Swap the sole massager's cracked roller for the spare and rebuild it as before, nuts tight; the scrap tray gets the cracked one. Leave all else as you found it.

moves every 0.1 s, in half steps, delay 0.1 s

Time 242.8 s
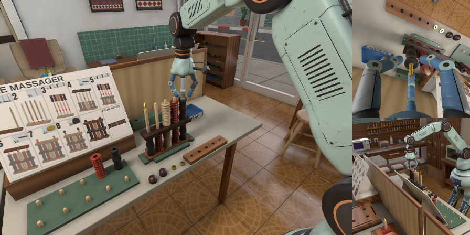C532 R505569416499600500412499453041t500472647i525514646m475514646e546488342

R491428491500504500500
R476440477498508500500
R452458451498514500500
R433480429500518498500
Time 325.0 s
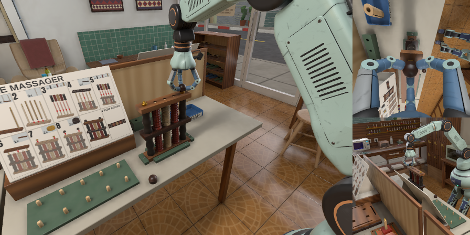C532 R505567417499600501518501402026t500478631i518509631m481509631e546488341

R504498501
R504500501
R502502500
R502504500
R500506500
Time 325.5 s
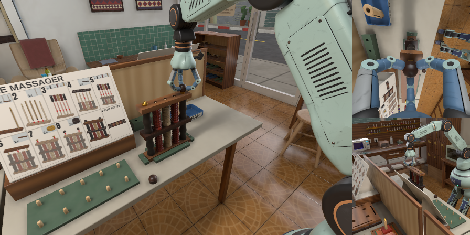C532 R505567417499600501518501402026t500478631i518509631m481509632e546487341

hold
R502504502t500507497
R504502501
R504502499
R500502500t500508496
R500504500
hold
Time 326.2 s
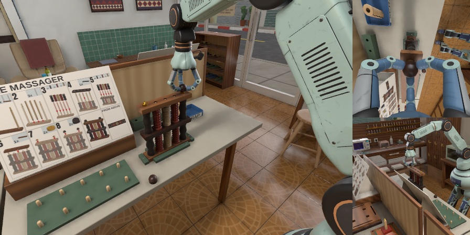C532 R505567417499600501518501402026t500478631i518509631m481508632e546487341

R500506500
R500504500t500507496
R502502498
R503500495
R504500497
R502500498
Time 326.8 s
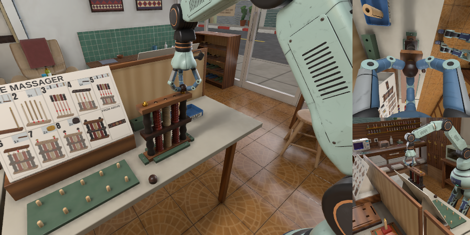C532 R506567416499600501518501402026t500478631i518509631m481508632e546487341

R498498498
R498500498
hold
R500502498
R500504500
hold
R500506500
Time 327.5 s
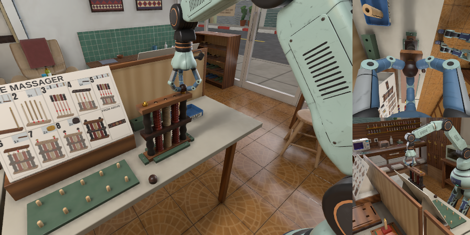C532 R505567416499600501518501402026t500477631i518509631m481508631e546487341

hold
R500504500
hold
R500502498
R499500496
R497500496
R498500500
R498502500
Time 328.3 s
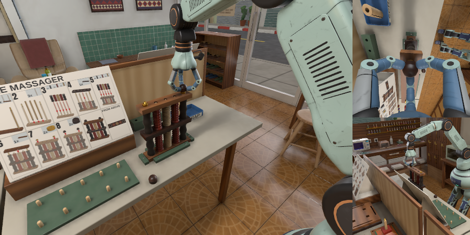C532 R506567416499600501518501402026t500477631i518508631m481508632e546487340

hold
hold
R498502498500548500500
R498502498500598500500
R498502498498614500500
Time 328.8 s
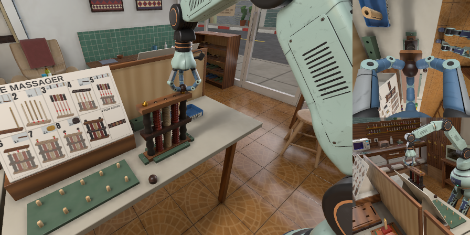C532 R505567416499600501493501400026t500477631i519508631m482508632e546487340

R498502498498616500500
R498504500498618500500
R498504500498616500500
R498502500498618500500
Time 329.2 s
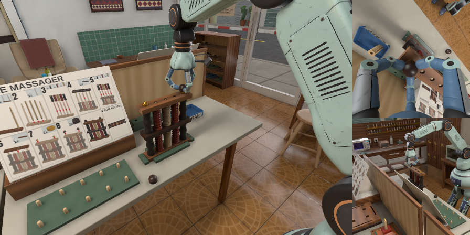C532 R505567416499600501427500432026t500477631i519508631m482508632e546487341

R498502500498618500500
R498502500498618500500
R498504500498616500500
R498504500500616500500
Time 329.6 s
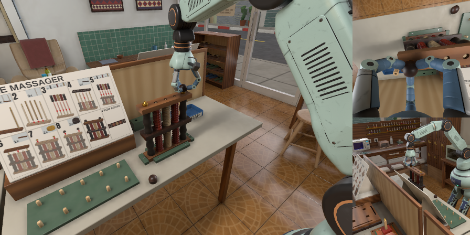C532 R505567416499600501401499513026t500477631i518508631m482508632e546487341

R500502500500614500500
R500502500498616502500
R500504500498618502500
R500504500498616500500
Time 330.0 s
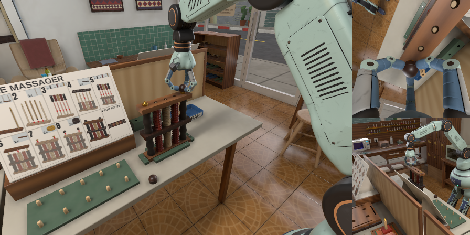C532 R505567417499600501446498584026t500477631i518509631m481508632e546488341

R500502498498616500500
R500502498500616500500
R500502500500618500500
R500502498500618502500
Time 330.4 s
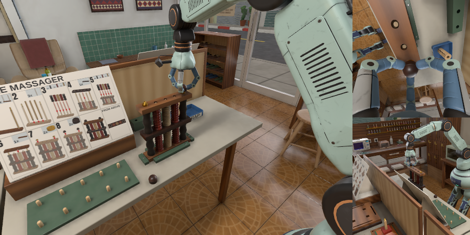C532 R505567417499600501530499595026t500478631i518509631m481509632e546488341

R502502498500616502500
R502502498498616500500
R500502498498616500500
R500502498500616500500
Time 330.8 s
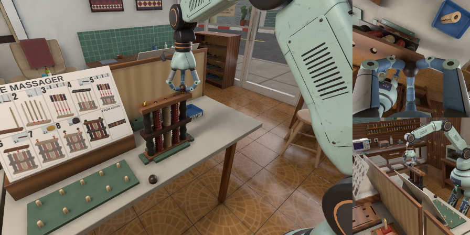C532 R505567417499600501592501538026t500478631i519509631m482509631e546488341

R499502496500616500500t500506498i495498498m506494496
R499502496500616500500t500502499i498499499m502498499
R500502498500602500500t500499500i501500500m499500500
R500502500500520500500t500497500i502502500m497501500
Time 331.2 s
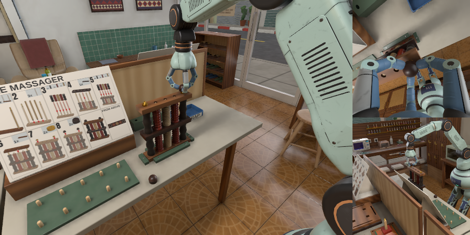C532 R505567416499600501588501453026t500478631i519509632m482509631e546487341

R500502500500436500500t500497500i502502500m496502500
R500502502500394500500
R500500502502388500500
R498500502502388500500i501501500m499501500
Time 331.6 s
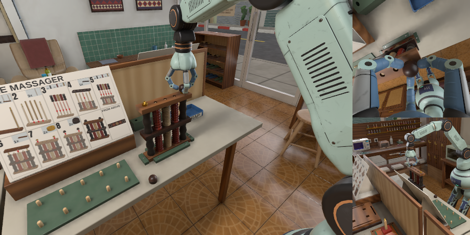C532 R505568416499600501597501477033t500474631i521510632m479511632e546487341

R498500500500388500500t500500501i501502501m499501501
R498500500500388500500m499502501
R498500502500388500500t500500501
R498500500502388500500i501501500
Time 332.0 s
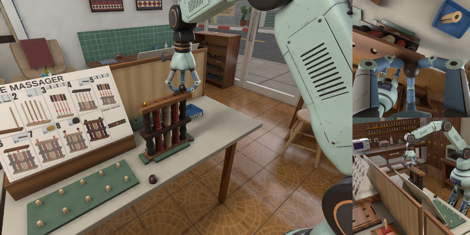C532 R505568417499600501582500557035t500474632i522512632m477512632e546488341

R498500500502388500500
R500500498500388500500
R500500500500388500500
R498500500500388500500
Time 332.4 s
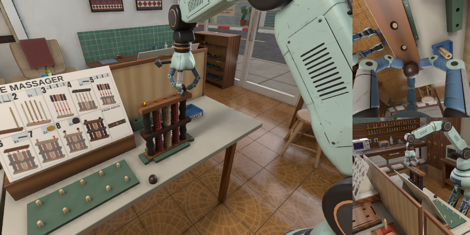C532 R505568417499600501512499599036t500474632i523513632m477513633e546488341

R498500498502388500500
R500500498502388500500
R500500498502390498500
R500500498500388498500
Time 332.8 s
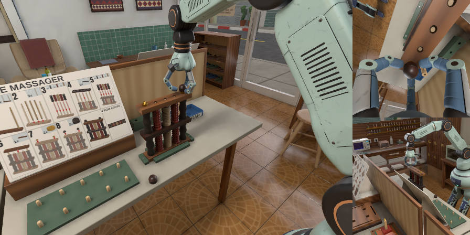C532 R505568416498600501434498575037t500474632i523513632m477513633e546487341

R500500498500388500500
R502500500500388500500
R502500498502386500500
R500500498502388500500
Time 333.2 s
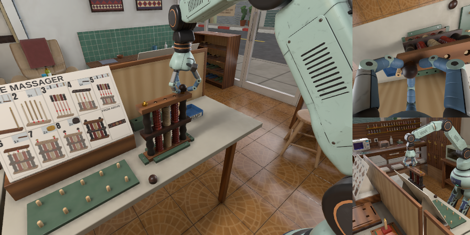C532 R505568416499600501400499501037t500474632i523513632m477513633e546487341

R500500500502388500500
R502500500502388500500
R502500500500390498500t500505500i496498500m504498500
R502500500500388498500
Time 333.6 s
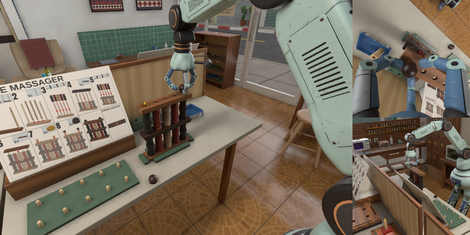C532 R505568416498600501441500419036t500474632i523513632m477513633e546487341

R502500500502390500500t500501500i496498500m504498500
R500500500502410500500t500499500m502499500
R498500498500444500500t500502498i497498498m504498498
R498500498500516500500t500507496i493496495m508496495
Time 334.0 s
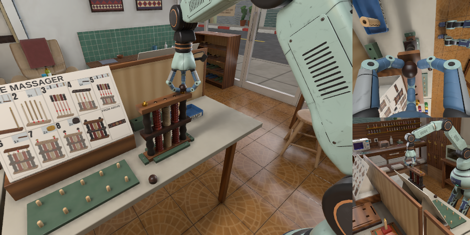C532 R505568416499600501504501400030t500475633i519511632m480511633e546487341

R500500500500582500500i492496495m508495494
R500498500500610500500t500505498i494497497m505496497
R500498500500616500500t500505498i493496496m506496497
R498498500498616502500t500506497i492496495m507496496
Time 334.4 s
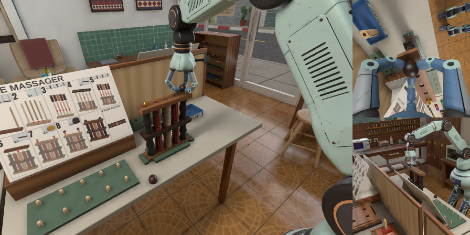C532 R505568416499600501453501412026t500477632i518510631m483510631e546487341

R498500500498616502500t500507496
R498500500498618500500
R498498498500618500500i491495495
R498498498500616500500
